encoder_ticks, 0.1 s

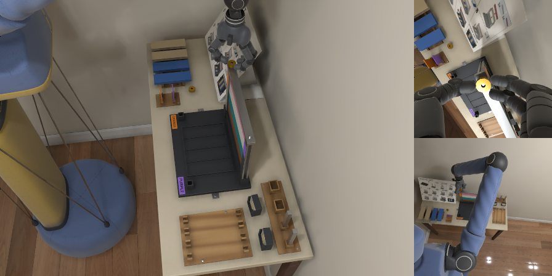R joints 123 19 -144 107 -43 19 -156, 759 -144 1147, 0 0 -100, 84 -55 0, 25, tips 0 -25 159, 15 23 160, -15 23 160. Torso joints 907. Base. Camera 455 -1074 2066, 13 57 -81, 97 -22 0
3453,2265,413,3262,1559,2269,269,25,0,-25,159,15,23,160,-15,23,160,907,0,0,2048

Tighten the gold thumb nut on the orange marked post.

3439,2281,439,3260,1530,2262,281,18,0,-21,159,15,18,160,-15,18,160,907,0,0,2048
